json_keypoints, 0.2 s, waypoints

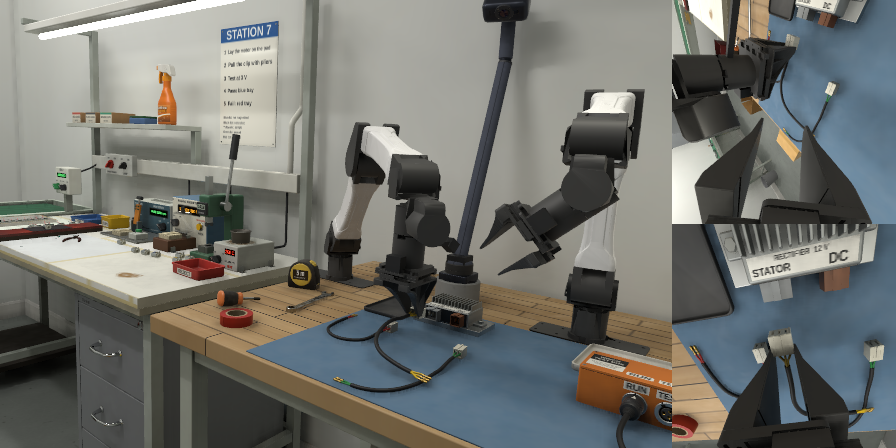R 279 52 849, 1 -3 -100, -3 100 -3, 22. L 313 211 978, 20 -73 -65, -3 66 -75, 46. Camera 1124 542 1146, -77 -62 -15, -63 77 4
{"right": {"points": [277.5, 55.9, 968.9, 279.1, 31.0, 849.6, 278.0, 72.8, 848.2]}, "left": {"points": [289.6, 299.5, 1055.6, 312.5, 233.4, 952.6, 314.4, 189.6, 1002.5]}}

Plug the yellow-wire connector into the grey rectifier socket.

{"right": {"points": [268.6, 56.3, 958.4, 268.0, 37.4, 838.8, 267.5, 69.3, 838.0]}, "left": {"points": [289.6, 299.4, 1055.5, 312.5, 233.3, 952.6, 314.4, 189.5, 1002.5]}}
